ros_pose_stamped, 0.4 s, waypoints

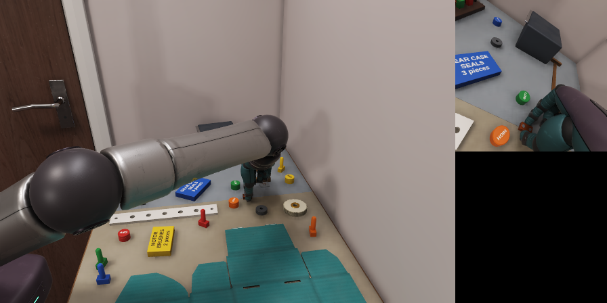R 522 408 15, -6 0 -100, -19 98 2, 1, tips 15 34 124, 16 58 126, 6 43 71, -10 41 63, -21 39 57. Base. Camera 605 -289 483, -16 88 -45, 99 17 -3
pose: {position: {x: 0.5216, y: 0.4080, z: 0.0148}, orientation: {x: 0.096, y: -0.995, z: -0.005, w: 0.032}}
gripper: {position: 0.0013}
thumb: {thumb_x: 0.0153, thumb_y: 0.0345, thumb_z: 0.1244}
index: {index_x: 0.0162, index_y: 0.0583, index_z: 0.1260}
middle: {middle_x: 0.0064, middle_y: 0.0432, middle_z: 0.0709}
ring: {ring_x: -0.0096, ring_y: 0.0409, ring_z: 0.0628}
little: {little_x: -0.0212, little_y: 0.0394, little_z: 0.0567}
base: {forward: 0.0000, left: 0.0000, turn_left: 0.000}

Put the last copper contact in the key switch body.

pose: {position: {x: 0.5198, y: 0.4075, z: 0.0268}, orientation: {x: 0.097, y: -0.995, z: -0.001, w: 0.032}}
gripper: {position: 0.0000}
thumb: {thumb_x: 0.0164, thumb_y: 0.0428, thumb_z: 0.1223}
index: {index_x: 0.0172, index_y: 0.0505, index_z: 0.1230}
middle: {middle_x: 0.0065, middle_y: 0.0433, middle_z: 0.0662}
ring: {ring_x: -0.0095, ring_y: 0.0408, ring_z: 0.0586}
little: {little_x: -0.0214, little_y: 0.0407, little_z: 0.0538}
base: {forward: -0.0001, left: 0.0001, turn_left: 0.000}
